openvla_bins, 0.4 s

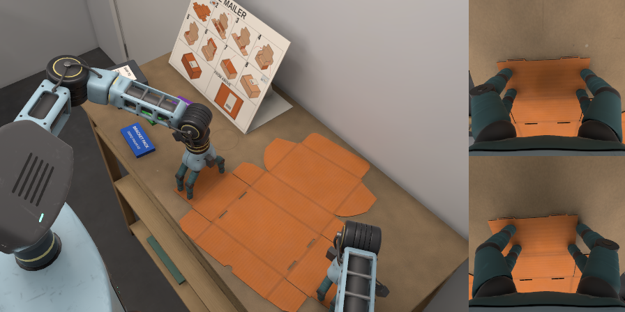R 239 300 1047, 0 64 77, -69 56 -46, 90, tips 19 -54 132, 19 52 132, -19 44 132, -19 -52 132. L -89 60 1250, 1 63 77, 69 -56 45, 101, tips 19 58 131, 19 -59 130, -19 -60 131, -19 58 131. Base. Camera 1018, 0 -64 -77

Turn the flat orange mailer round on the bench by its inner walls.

115 137 121 128 141 144 228 128 126 128 128 131 127 128 139 126 128 124 128 142 119 135 128 140 143 196 128 128 128 128 128 129 128 129 129 128 128 128 128 128 128
